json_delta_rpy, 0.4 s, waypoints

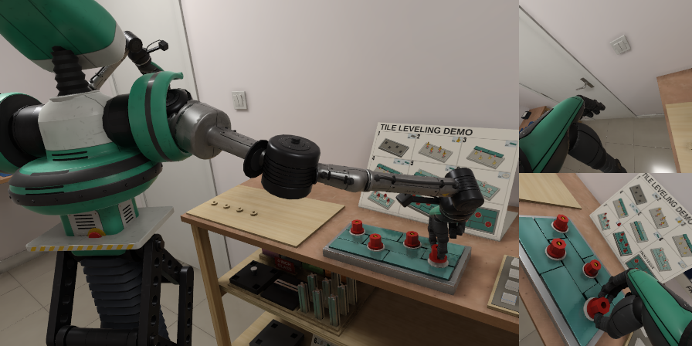R 68 -775 921, 0 0 -100, 100 -8 0, 23, tips 15 26 124, 24 65 126, 6 64 125, -10 41 66, -21 39 59. L 548 61 1295, 0 0 -100, -100 0 0, 96, tips 15 12 123, 21 -106 124, 4 -106 125, -13 -107 122, -28 -104 102. Base. Camera -705 -555 1412, 92 21 -33, 18 -97 -13

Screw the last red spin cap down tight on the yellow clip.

{"right": {"position": {"x": -3.9, "y": 0.6, "z": -0.9}, "rotation": {"roll": -0.4, "pitch": 0.4, "yaw": -34.9}, "grip": 0.04, "thumb": {"thumb_x": 2.2, "thumb_y": 20.9, "thumb_z": -6.4}, "index": {"index_x": -2.1, "index_y": -13.5, "index_z": -4.3}, "middle": {"middle_x": 0.0, "middle_y": -9.1, "middle_z": -3.9}, "ring": {"ring_x": 0.0, "ring_y": 0.0, "ring_z": -5.1}, "little": {"little_x": 0.0, "little_y": 0.0, "little_z": -3.0}}, "left": {"position": {"x": 0.1, "y": -0.1, "z": 0.2}}, "base": {"forward": -0.1, "left": 0.0, "turn_left": 0.0}}
